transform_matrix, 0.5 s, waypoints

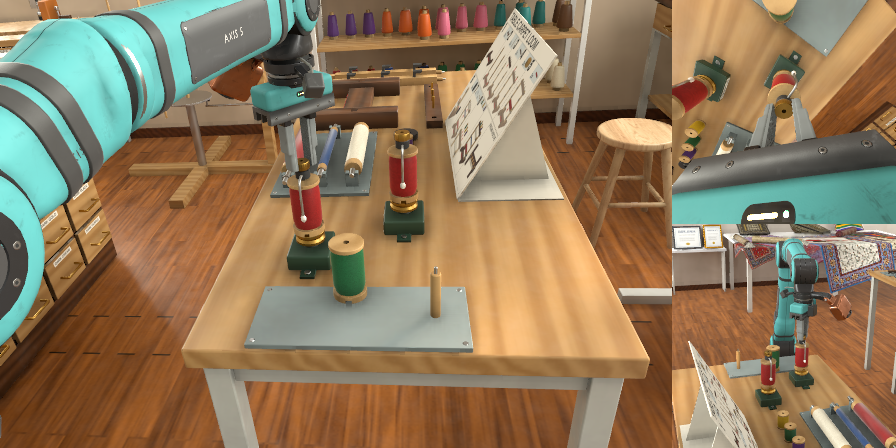R 859 31 177, 0 0 -100, -86 51 0, 23. Camera 163 -327 512, 79 35 -50, 36 -93 -8
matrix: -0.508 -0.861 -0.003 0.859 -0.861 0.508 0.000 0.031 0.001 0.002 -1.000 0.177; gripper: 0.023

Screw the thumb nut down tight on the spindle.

matrix: -0.983 0.182 -0.002 0.859 0.182 0.983 0.003 0.031 0.003 0.002 -1.000 0.178; gripper: 0.000
